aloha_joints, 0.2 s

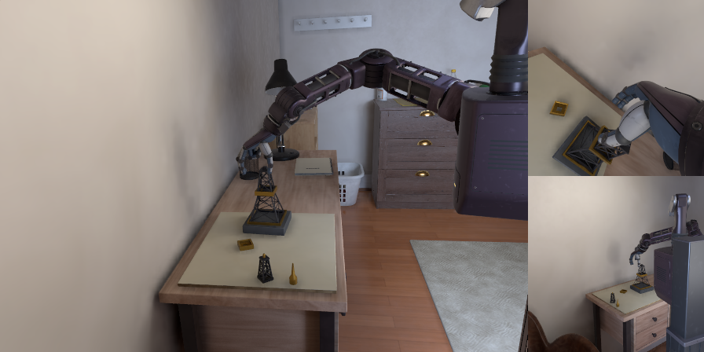R joints 113 31 -118 90 -101 48 -126, 620 -67 197, 0 -1 -100, 97 23 0, 56, tips 13 5 104, 20 73 105, 5 74 105, -8 34 53, -18 32 48. Torso joints 613. Base. Camera 176 865 529, 39 -86 -32, -92 -40 -5
[1.970, 0.537, -2.065, 1.579, -1.769, 0.836, -2.193, 0.70, 0.013, 0.005, 0.104, 0.020, 0.073, 0.105, 0.005, 0.074, 0.105, -0.008, 0.034, 0.053, -0.018, 0.032, 0.048, 0.613, 0.000, 0.000, 0.000]

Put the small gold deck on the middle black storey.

[1.885, 0.441, -2.068, 1.540, -1.849, 0.772, -2.187, 0.70, 0.012, 0.005, 0.104, 0.020, 0.074, 0.105, 0.005, 0.074, 0.105, -0.008, 0.034, 0.055, -0.017, 0.031, 0.048, 0.613, 0.000, 0.000, 0.000]
